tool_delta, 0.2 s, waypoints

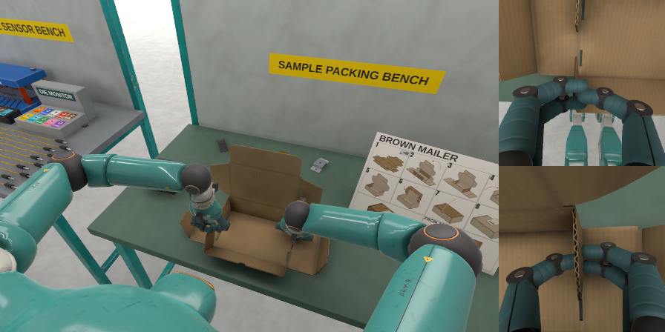R 136 732 522, 10 89 44, 96 3 -29, 0, tips 0 -9 128, 12 6 129, -12 6 131. L -118 666 488, 5 99 12, 95 -1 -31, 0, tips 0 4 126, 12 -1 128, -12 -1 128. Base. Camera 752, -1 65 76, 100 1 0

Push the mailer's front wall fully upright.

R496502506500499500500t500516489i500485491m500486490 L539500519501499501500t500503502i500498502m500497502 B500500500
